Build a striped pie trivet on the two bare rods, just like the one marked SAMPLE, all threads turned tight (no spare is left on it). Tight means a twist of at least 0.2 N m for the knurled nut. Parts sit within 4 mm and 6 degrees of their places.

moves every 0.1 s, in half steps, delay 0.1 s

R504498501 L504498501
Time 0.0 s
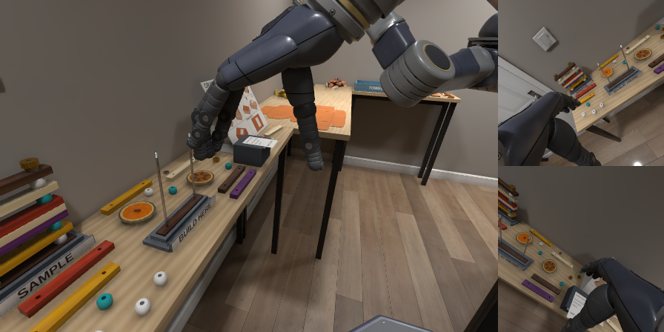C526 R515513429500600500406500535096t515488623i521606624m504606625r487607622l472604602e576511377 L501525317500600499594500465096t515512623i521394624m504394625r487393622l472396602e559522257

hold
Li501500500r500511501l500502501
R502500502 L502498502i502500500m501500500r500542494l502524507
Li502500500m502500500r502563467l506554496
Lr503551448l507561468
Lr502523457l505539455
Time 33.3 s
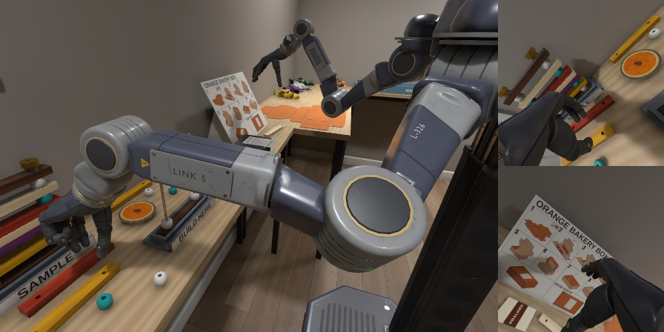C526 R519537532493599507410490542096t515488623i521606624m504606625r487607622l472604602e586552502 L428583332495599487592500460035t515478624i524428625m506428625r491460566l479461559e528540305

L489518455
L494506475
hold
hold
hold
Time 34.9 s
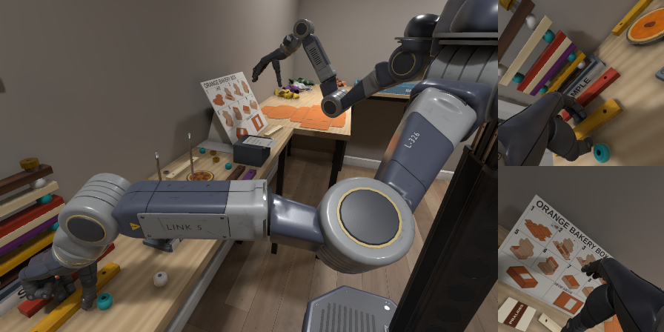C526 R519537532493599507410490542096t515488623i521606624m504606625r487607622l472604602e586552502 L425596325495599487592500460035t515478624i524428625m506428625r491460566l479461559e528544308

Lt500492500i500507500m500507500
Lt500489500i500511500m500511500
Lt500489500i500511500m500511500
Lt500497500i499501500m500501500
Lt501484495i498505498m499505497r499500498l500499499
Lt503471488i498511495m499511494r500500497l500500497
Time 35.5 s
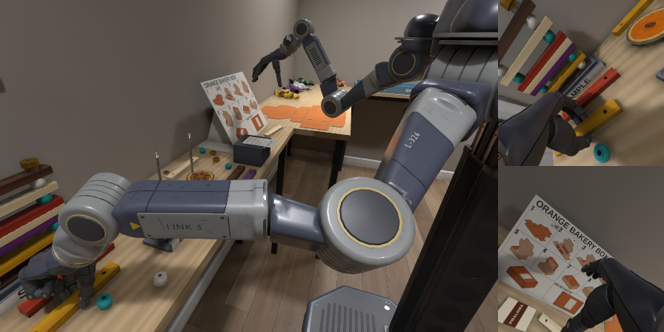C526 R519537532493599507410490542096t515488623i521606624m504606625r487607622l472604602e586552502 L425596325495599487592500461021t515472625i524435626m507435625r491460566l479461559e528544308

Lt504467485i498516494m499515493
Lt503470486r500500497l501500497
L503488504t503468486i497519494m499518492r500500497
L503472510l501499498
L503450522r500500497l500500498e493478493
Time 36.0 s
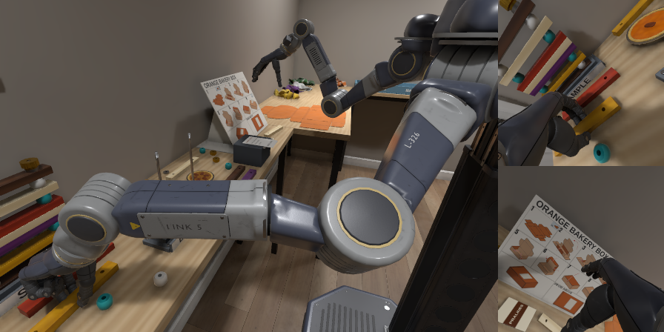C526 R519537532493599507410490542096t515488623i521606624m504606625r487607622l472604602e586552502 L425595325495599487592500461018t515468624i523435625m506436625r490460561l479461555e528543307

L506430540e489470492
L508418553r500499497l500500498e485468496
L511416561500498500500e482468501
L514418567
L518420568r499499499l500499499
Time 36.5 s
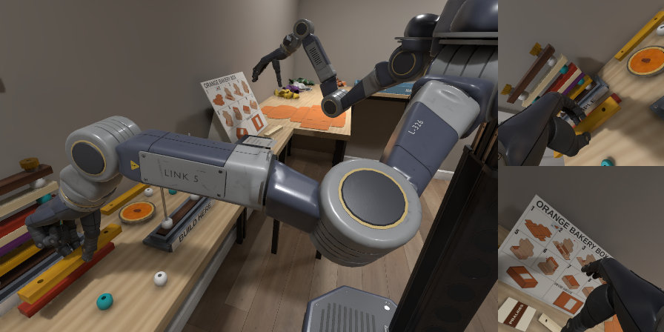C526 R519537532493599507410490542096t515488623i521606624m504606625r487607622l472604602e586552502 L427575338494599487592500461018t515468624i523435625m505436625r491459557l479460552e525535306

L522422565500498500500
L526424567
L531426568r500499499l500499499e478464513
L535428568500498500500e478458513
L539430569
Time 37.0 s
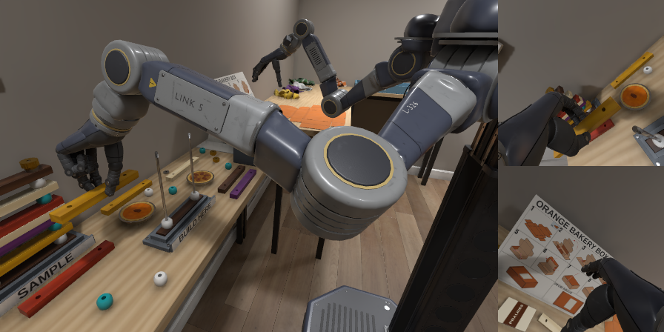C526 R519537532493599507410490542096t515488623i521606624m504606625r487607622l472604602e586552502 L433555356494599487593500463018t515468624i523435625m505436625r490458556l478459551e520526308

L545434568
L553440567500498498500
L562446563
L566452559t502468485r500499500e486474516
L565460553e490474512
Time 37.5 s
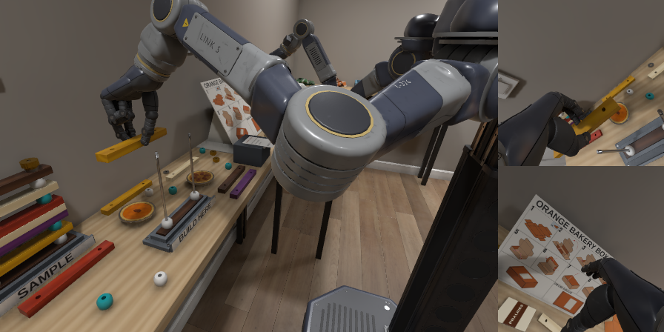C526 R519537532493599507410490542096t515488623i521606624m504606625r487607622l472604602e586552502 L447539374495599487593500464018t515469624i523435625m505436625r490458556l478459551e516519313

L555472540
L538482527
L520490515
hold
hold
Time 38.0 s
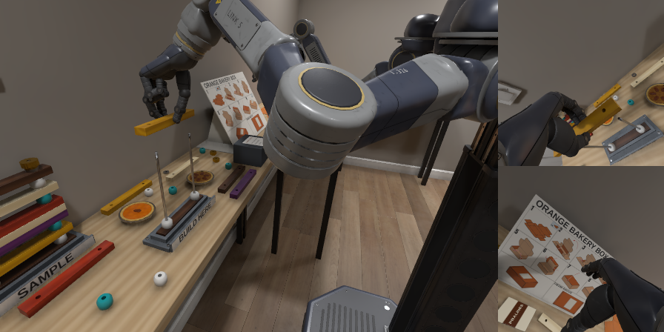C526 R519537532493599507410490542096t515488623i521606624m504606625r487607622l472604602e586552502 L457534383495599486593500464018t514469624i523436625m505436625r490457556l478459551e514516315

hold
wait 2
Lt503468486l501502503
hold
Li499518493l502502503
Ll502502502
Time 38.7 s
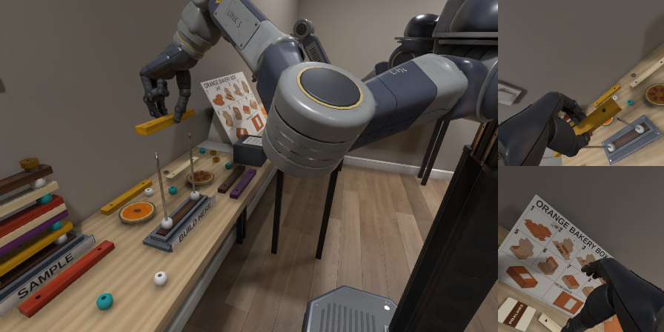C526 R519537532493599507410490542096t515488623i521606624m504606625r487607622l472604602e586552502 L457534382495599486593500464018t514469624i523436625m505436625r490457556l479461553e514516315

hold
hold
hold
hold
hold
L506514499500498500500
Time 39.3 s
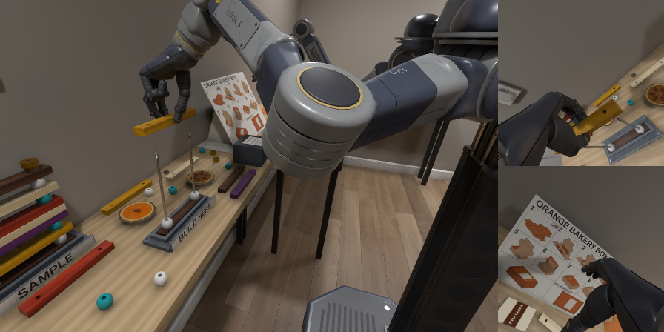C526 R519537532493599507410490542096t515488623i521606624m504606625r487607622l472604602e586552502 L457534382495599487593500464018t514469624i524437625m506436625r490457556l480462554e514516315

L510528499500494500500
L510534499
L506532499500496500500
L504528499
L502520500
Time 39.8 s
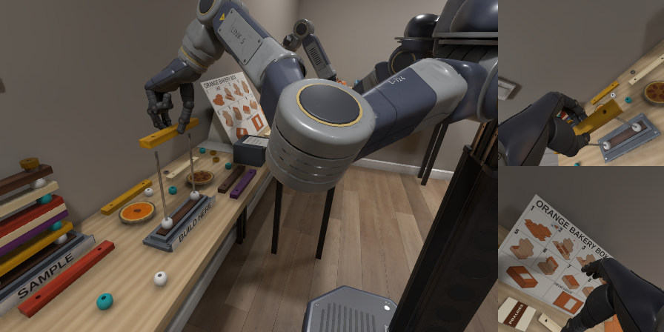C526 R519537532493599507410490542096t515488623i521606624m504606625r487607622l472604602e586552502 L459541382496599486595499468018t514469624i524437625m506436625r490457556l480462554e515521314

L502516500
L504514499e502502498
hold
hold
L502498500
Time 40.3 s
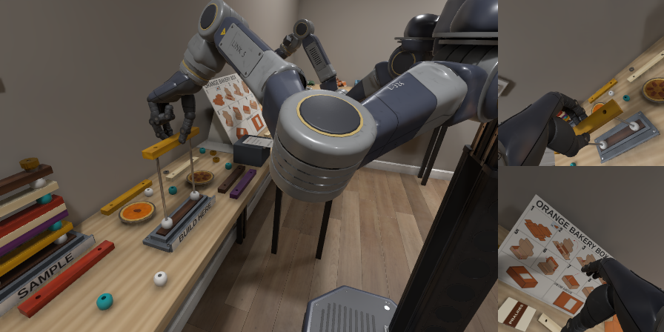C526 R519537532493599507410490542096t515488623i521606624m504606625r487607622l472604602e586552502 L459545382496599486595499468018t514469624i524437625m506436625r490457556l480462554e516522313

hold
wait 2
L502516500
L502536500
L502562498
L504596497
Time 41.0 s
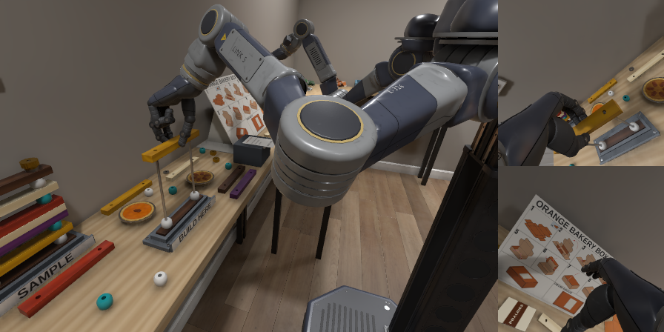C526 R519537532492599507410490542096t515488623i521606624m504606625r487607622l472604602e586552502 L459548383494599487595501468017t512469624i524438624m506436624r490457556l480462554e517526313

L501616496e521556493
L500598498l499500500e521546493
L504588497t503485492e520544497
L504578497e518540501
L504564497e514532502
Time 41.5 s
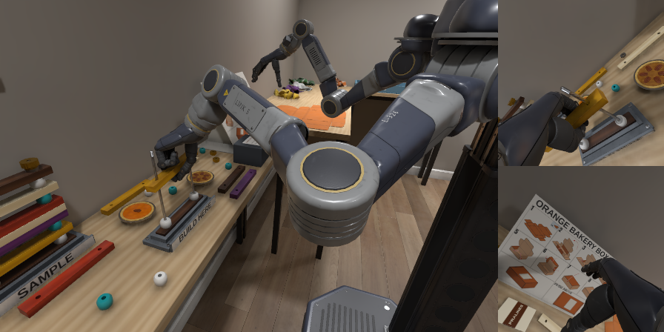C526 R519537532493599507410490542096t515488623i521606624m504606625r487607622l472604602e586552502 L459574383496599486595500467000t514452618i523447622m505447620r490457557l479462554e522539312

L502554498
L502540498
L502524498
L502514498
hold
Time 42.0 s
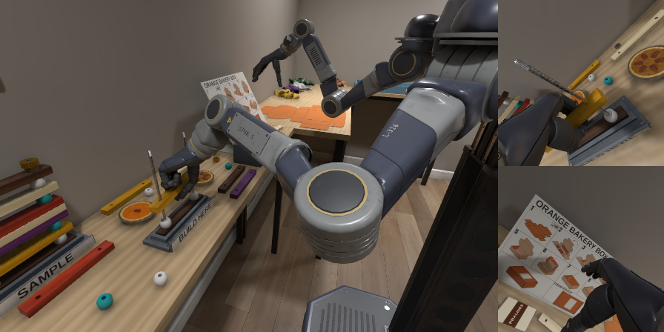C526 R519537532492599507410490542096t515488623i521606624m504606625r487607622l472604602e586552502 L459583383494599486594501467000t514452618i523447622m505447620r490457557l479462554e524543312

hold
hold
L504508497t501492496i499504498m500503498
L504504497t500501500i500501500m500501500
L502500498t500502500i500498500m500498500
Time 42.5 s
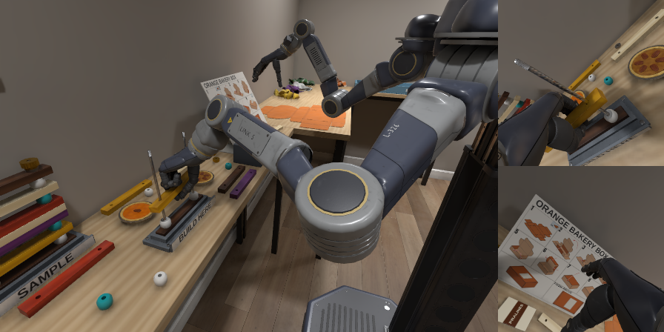C526 R519537532493599507410490542096t515488623i521606624m504606625r487607622l472604602e586552502 L459583383494599486595501467000t514453619i523446622m505446620r490457557l479462554e524543312

L502496498t500503500i501497501m500497501
L502492498i500496500m500496500
L502492498t500512503i501490502m500491502r500501502l500500501
Lt500517504i500488502m500488503r500503504l500499503
Lt500517504i500489502m501489503r500502506
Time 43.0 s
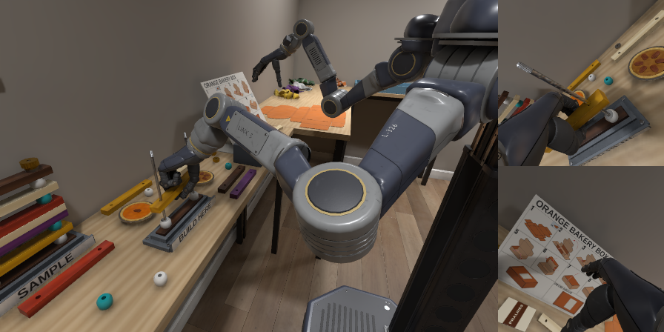C526 R519537532493599507410490542096t515488623i521606624m504606625r487607622l472604602e586552502 L459582383496599486595499468008t514462620i524438623m505439622r490458557l478462555e524542312

Lt501512503i500493502m501492503r500501504l501500502
Lt501507501i500496501l501500502
Lt501504501r500500502
Li500499500m500499500
Lm500499500r500500502l500499501
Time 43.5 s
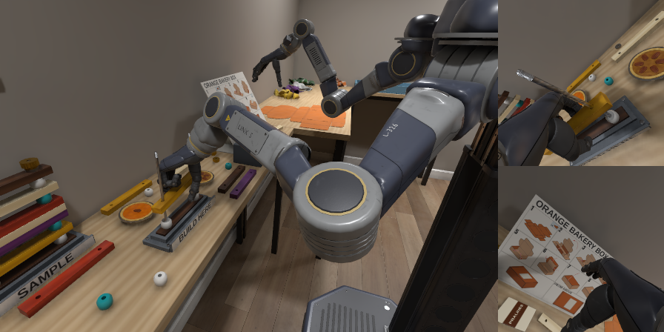C526 R519537532493599507410490542096t515488623i521606624m504606625r487607622l472604602e586552502 L459582382496599486595499468034t515478624i524429625m506429625r490459563l479462559e524542312

Lr500500502
hold
Lr500500502
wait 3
L502492498504500499500
L502486498508502499500
L502482500510502497500
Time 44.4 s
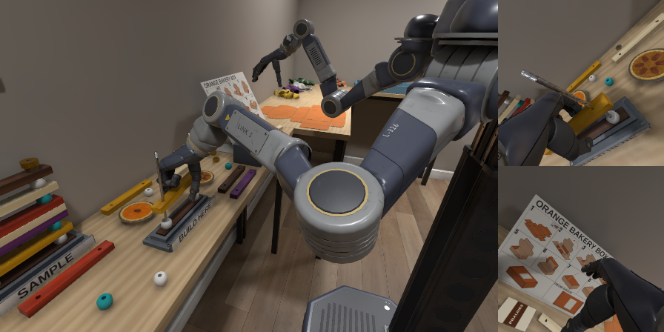C526 R519537532493599507410490542096t515488623i521606624m504606625r487607622l472604602e586552502 L459581382496599489594500467035t515478624i524428625m506428625r490459566l479461559e524542311

L503482504512502496500
L503482504514502496500
L505484505514502496500
L505486505512502496500e503496493
L505488507512502496500
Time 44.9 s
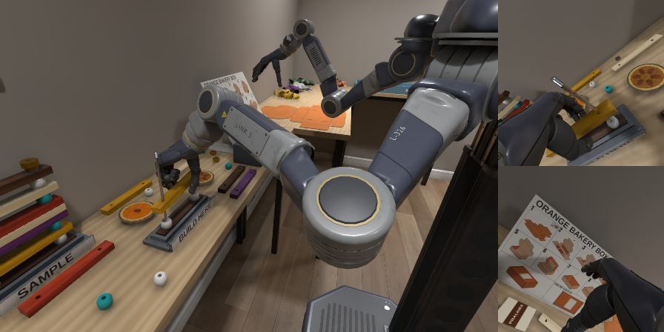C526 R519537532493599507410490542096t515488623i521606624m504606625r487607622l472604602e586552502 L459577384500600500594500465035t515478624i524428625m506428625r490459566l479461559e526542310

L503488508512502496500
L503492508508502497500
L505496503504500499500
L504498501
hold
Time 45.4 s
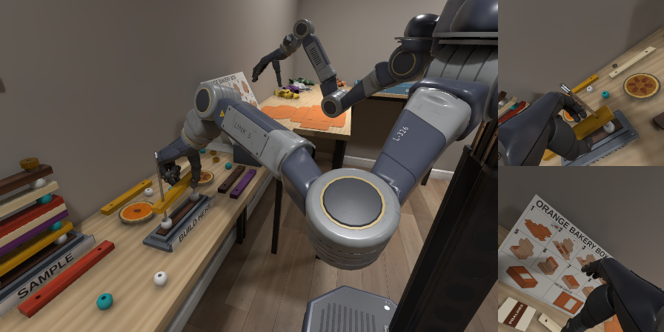C526 R519537532493599507410490542096t515488623i521606624m504606625r487607622l472604602e586552502 L460575386502600506594500465035t515478624i524428625m506428625r490459566l479461559e526543309

hold
Lt500492500i500508500m500509500
Lt500488500i500511500m500512500
Lt500488500i500511500m500511500
Lt500492498i499503499m500503498r500500499
Lt502479492i498508497m499508495r500500497l500500498
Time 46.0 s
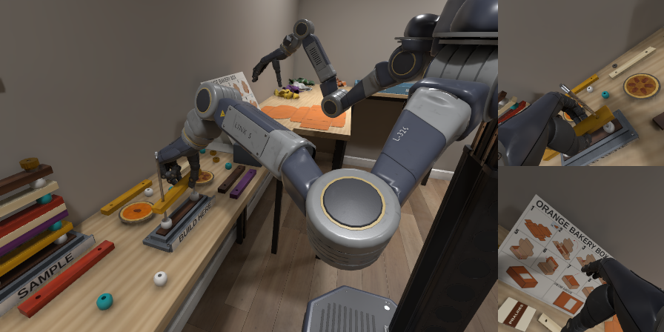C526 R519537532493599507410490542096t515488623i521606624m504606625r487607622l472604602e586552502 L460575386502600506594500465020t515472625i524437626m506437627r490459566l479461559e526543309

Lt504466485i497514494m499514492l501500497
L502500500498500500500t504467485i498516494m499516492r500500497
L502502500494500503500t504466485i498518493m500518492r500500497l501499497
L502504502490500503500
L502506502490500503500m499518492r500500497l500500498
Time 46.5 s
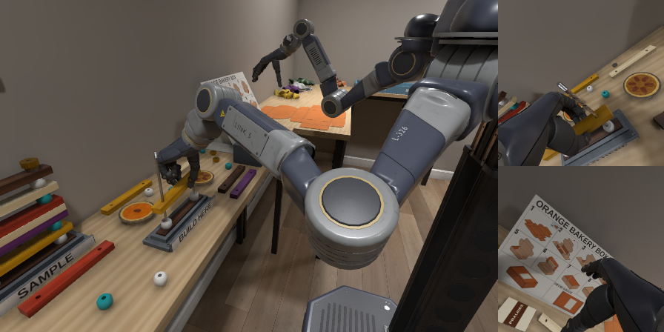C526 R519537532493599507410490542096t515488623i521606624m504606625r487607622l472604602e586552502 L460576386501600503594500465018t515469624i524436625m507436625r490459562l479460556e525542310

L502508502492500503500r500500497l500500498
L502508500
L502510500r499499497l500499498
L502510500
L504510499
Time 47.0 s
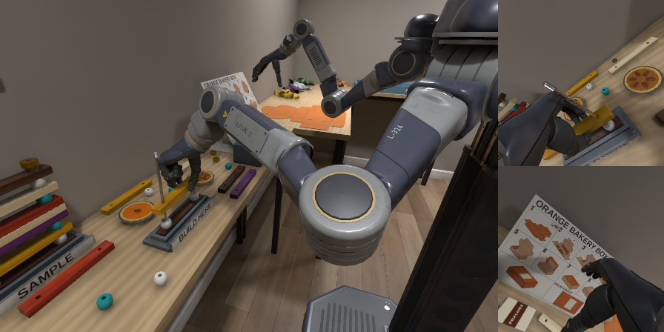C526 R519537532493599507410490542096t515488623i521606624m504606625r487607622l472604602e586552502 L460578386500600499594500465018t515469624i525437625m506437625r490459558l479460552e525543311

L502510498r500499499l500499499
L502510498
L502510498
L502510500r500499499
L502510500
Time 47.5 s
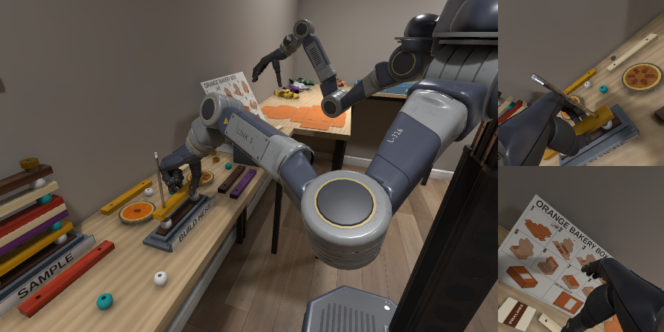C526 R519537532493599507410490542096t515488623i521606624m504606625r487607622l472604602e586552502 L460582386500600499594500465018t515470624i525437625m506437625r490458557l478458551e526545311

L502510500
L502510498
L502510498
L502510500
L502508500
